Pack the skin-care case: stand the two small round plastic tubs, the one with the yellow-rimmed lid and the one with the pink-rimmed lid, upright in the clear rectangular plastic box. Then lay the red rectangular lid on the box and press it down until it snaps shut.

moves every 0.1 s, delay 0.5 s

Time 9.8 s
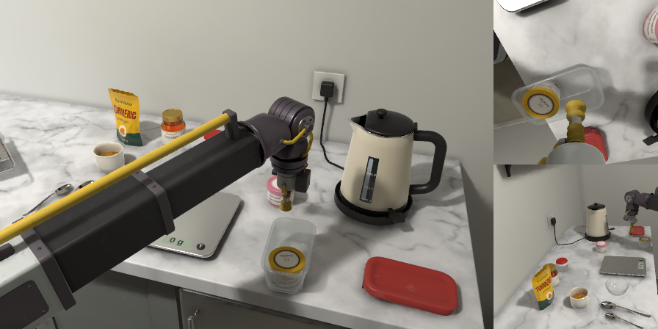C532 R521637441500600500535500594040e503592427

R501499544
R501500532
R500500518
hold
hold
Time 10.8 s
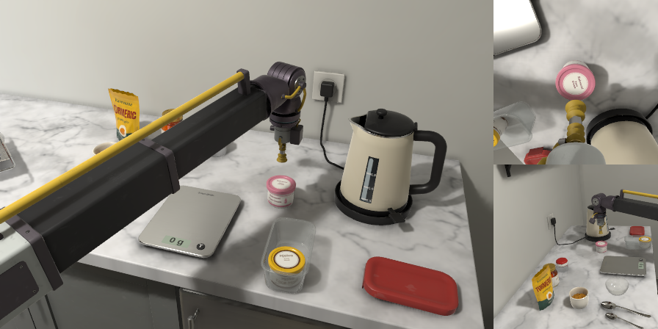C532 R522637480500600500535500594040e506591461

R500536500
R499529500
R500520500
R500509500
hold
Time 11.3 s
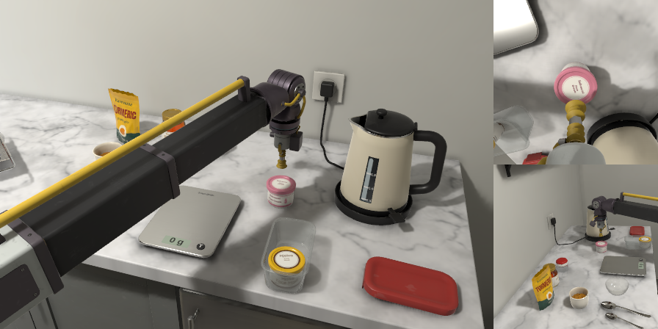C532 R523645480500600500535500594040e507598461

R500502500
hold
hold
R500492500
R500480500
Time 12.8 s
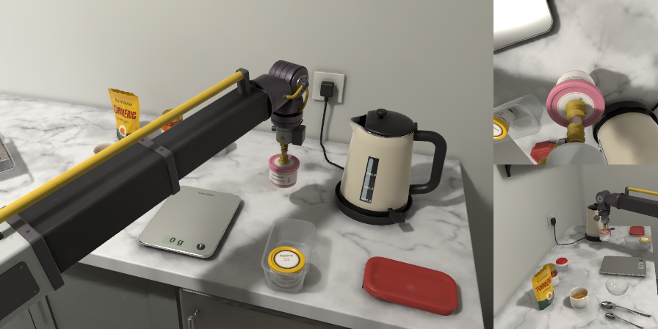C532 R523632469500600500535500594000e506587451

R503501457
R502501467
R501500483
hold
hold
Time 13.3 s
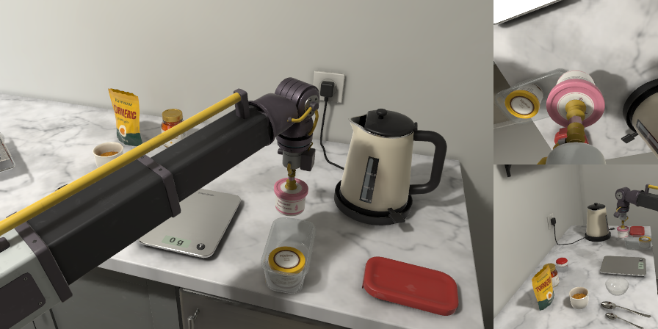C532 R525633443500600500535500594000e506588426

hold
hold
R499509500
R499520500
R500529500
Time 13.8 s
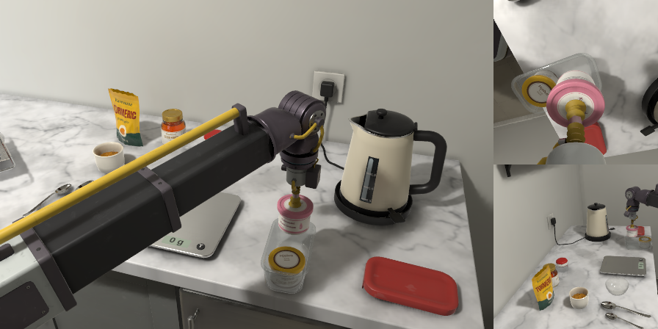C532 R525634434500600500535500594000e506589418

R500532500
R500531499
R500527499
R500518500
R500512500500500500530
R499506500
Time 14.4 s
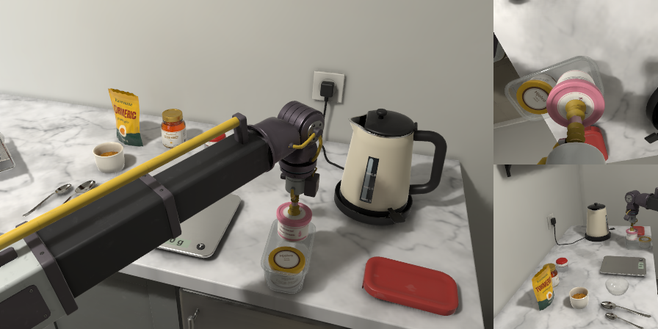C532 R525642434500600500535500594000e506597418

hold
R500502500
hold
hold
hold
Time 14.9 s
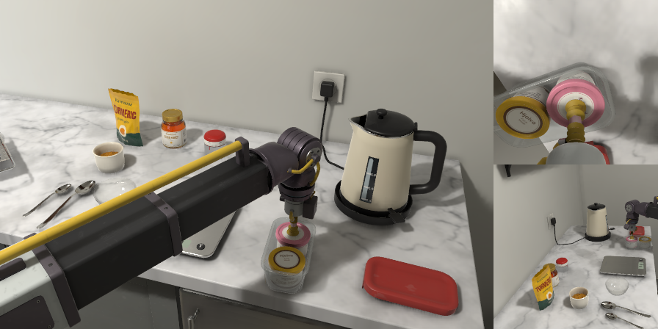C532 R525652434500600500535500594000e506605418

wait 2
R500490500500502500500
R501479500500505500500
R506468498500510500500
R512466494500515500500
R524473489500519500500
R532484485500520500500
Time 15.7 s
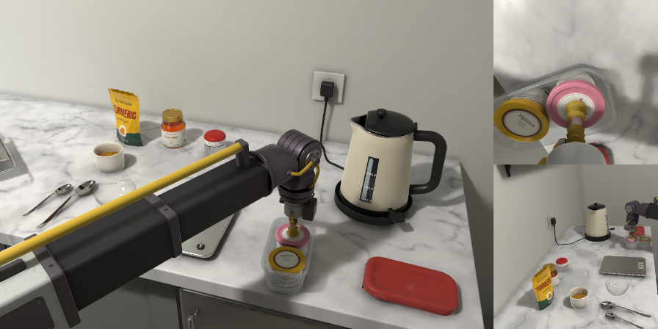C532 R525652434500600500536500593040e506605418

R539494483500520500500
R540498482500519500500
R540500482500519500500
R540500482500519500500
R540500482500519500500
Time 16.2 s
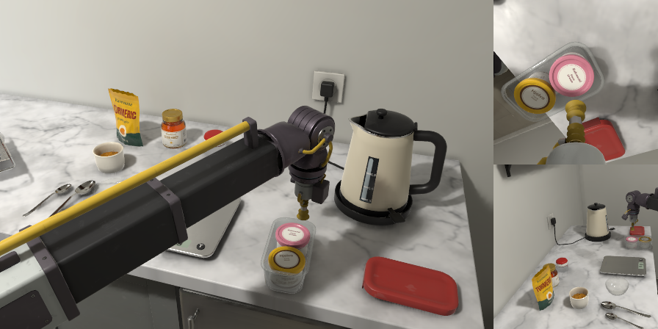C532 R533639430500600500558500582040e514593415

R541500481500520500500
R540500482500520500500
R540500482499520500500
R539500483499519499500
R539500482500519499500
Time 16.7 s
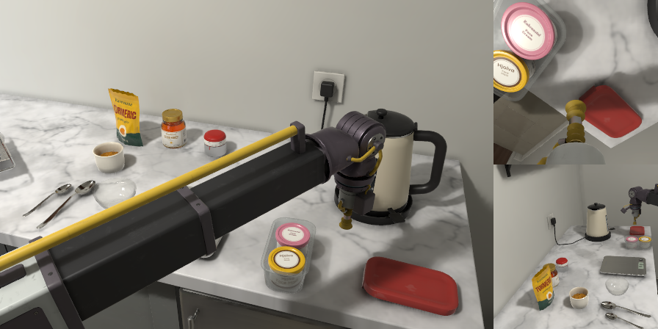C532 R553638421500600500581500559040e532593408

R533500485500516500500
R527500487500513500500
R515500493500507500500
R506500497
hold
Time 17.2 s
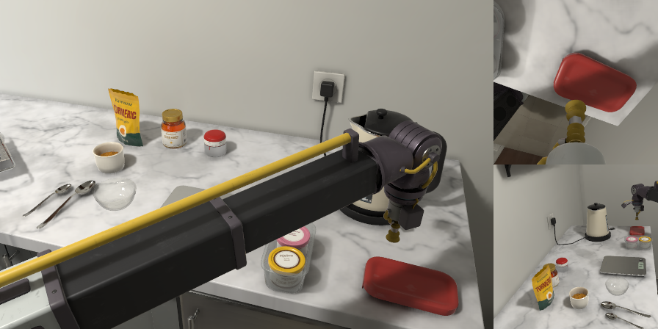C532 R572638412500600500596500529040e550592401

hold
R500510501500500501500
R500522501500500503500
R501537501500500504500
R502544500500500504460
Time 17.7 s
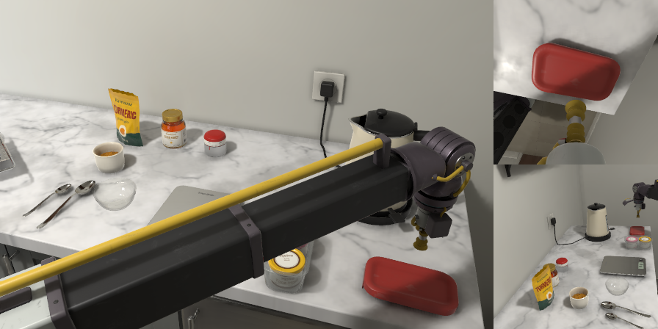C532 R579638409500600500598500518040e557592398

R501542500500500503500
R500535500
R500524500
R500516500
R500509500
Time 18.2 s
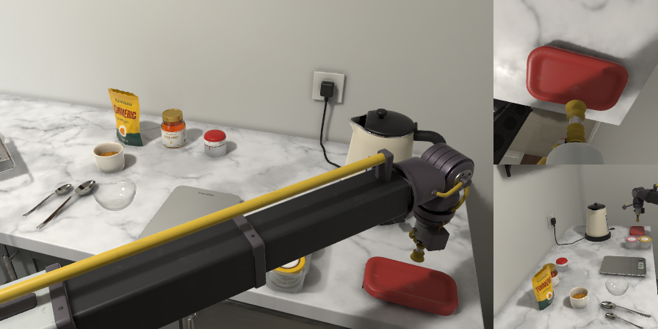C532 R579650409496600500598504518040e559603398

hold
hold
R500489500
R500477500
R500460500500500499500
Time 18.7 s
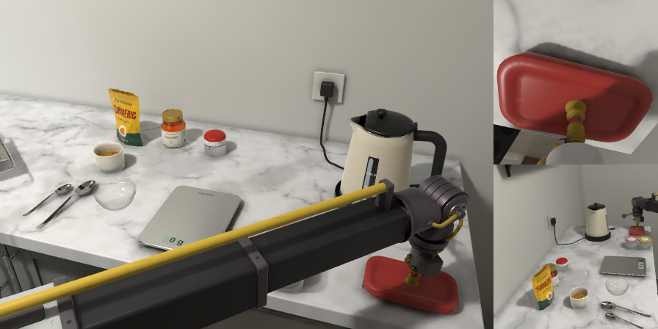C532 R580662409494600500598506518000e560614398

R499453501500501499500
R497455501500507499500
R493465502500513499500
R486476504499518499500
R478484506499520500500
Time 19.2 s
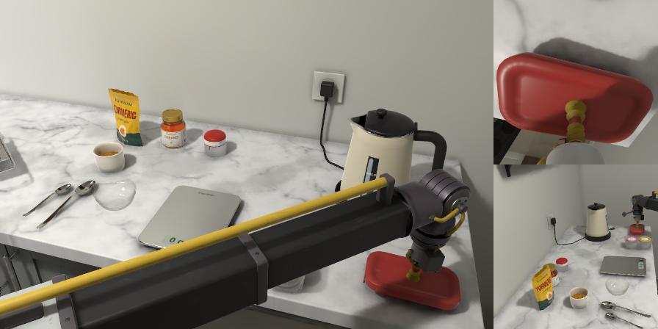C532 R580654409495600500598505518000e560607398

R473493507499521500500
R471498507499521499500
R471501508499521499500
R471502508499521499500
R471503508500521500500
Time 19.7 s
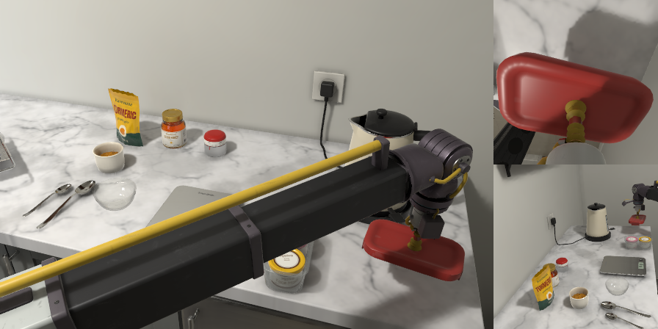C532 R575638411496600500600504497000e554593399

R470503508500520500500
R470502508500521500500
R471502508499521499500
R471502508499521499500
R471503508500521499500
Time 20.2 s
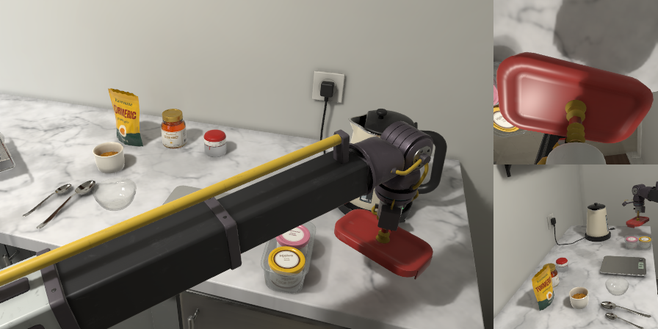C532 R561639415498600500592502462000e540593402

R471503507500521500500
R470502508500521500500
R471502508500520499500
R471502508500521499500
R471503508500521500500
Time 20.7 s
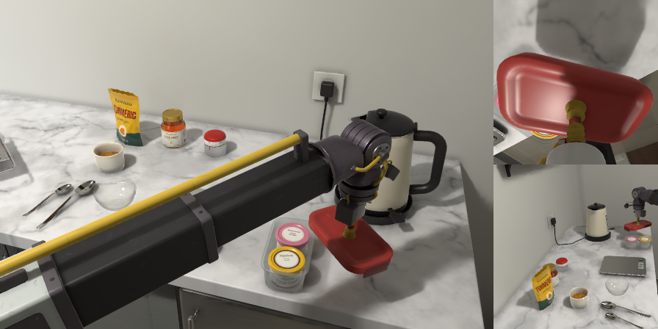C532 R547640418499600500574501432000e526594405

R471502508500521500500
R473502507500519500500
R476502506500517500500
R485501503500511500500
R494501502
